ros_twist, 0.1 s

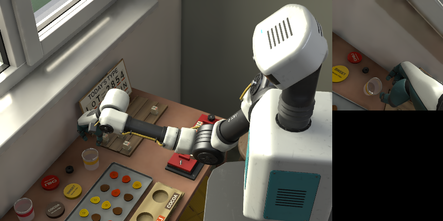R 562 -373 116, 0 0 -100, 94 -34 0, 22, tips 15 21 125, 15 72 125, 7 44 74, -10 40 66, -21 39 60. Base. Camera 139 723 1275, 11 -74 -67, -99 -14 -1

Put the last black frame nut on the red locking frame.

twist: {linear: {x: 0.056, y: 0.032, z: -0.016}, angular: {x: 0.00, y: 0.00, z: 0.00}}
gripper: {position: 0.022}
thumb: {thumb_x: 0.000, thumb_y: 0.000, thumb_z: 0.000}
index: {index_x: 0.000, index_y: 0.000, index_z: 0.000}
middle: {middle_x: 0.000, middle_y: 0.000, middle_z: 0.000}
ring: {ring_x: 0.000, ring_y: 0.000, ring_z: 0.000}
little: {little_x: 0.000, little_y: 0.000, little_z: 0.000}
cmd_vel: {linear: {x: 0.000, y: 0.000}, angular: {z: 0.00}}
